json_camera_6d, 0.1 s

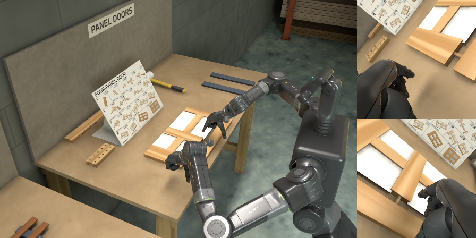R 173 69 1720, -1 81 59, -88 -29 37, 70, tips 15 -12 123, 15 101 125, 6 43 74, -10 40 66, -22 39 60. L 2 225 1478, -1 82 57, 64 44 -62, 71, tips 15 12 123, 15 -104 124, 6 -43 74, -10 -40 66, -21 -39 59. Base. Camera 1100, 1 -82 -57
{"right": {"position": [0.173, 0.069, 1.720], "rotation": [-0.472, 0.517, -0.714, -0.882, -0.290, 0.373], "gripper": 0.070, "thumb": [0.015, -0.012, 0.123], "index": [0.015, 0.101, 0.125], "middle": [0.006, 0.043, 0.074], "ring": [-0.010, 0.040, 0.066], "little": [-0.022, 0.039, 0.060]}, "left": {"position": [0.002, 0.225, 1.478], "rotation": [0.765, -0.362, 0.533, 0.644, 0.442, -0.625], "gripper": 0.071, "thumb": [0.015, 0.012, 0.123], "index": [0.015, -0.104, 0.124], "middle": [0.006, -0.043, 0.074], "ring": [-0.010, -0.040, 0.066], "little": [-0.021, -0.039, 0.059]}, "base": [0.000, 0.000, 0.000]}

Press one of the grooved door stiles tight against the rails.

{"right": {"position": [0.172, 0.069, 1.719], "rotation": [-0.472, 0.516, -0.715, -0.882, -0.289, 0.373], "gripper": 0.069, "thumb": [0.015, -0.012, 0.123], "index": [0.015, 0.106, 0.123], "middle": [0.006, 0.043, 0.074], "ring": [-0.010, 0.040, 0.066], "little": [-0.021, 0.039, 0.060]}, "left": {"position": [0.002, 0.225, 1.477], "rotation": [0.765, -0.363, 0.532, 0.644, 0.443, -0.624], "gripper": 0.071, "thumb": [0.015, 0.012, 0.123], "index": [0.015, -0.105, 0.124], "middle": [0.006, -0.043, 0.075], "ring": [-0.010, -0.040, 0.065], "little": [-0.021, -0.039, 0.059]}, "base": [0.002, -0.013, 0.022]}
